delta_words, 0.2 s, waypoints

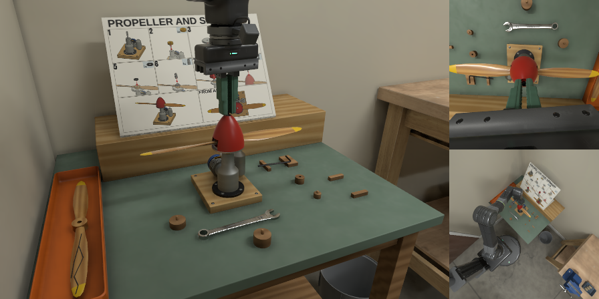R 3 189 607, 0 100 0, -88 0 -48, 7. Base. Camera 396, -1 42 91, 100 1 0

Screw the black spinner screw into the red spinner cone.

R right 1 down 1 cw 28 close 7 B500500500
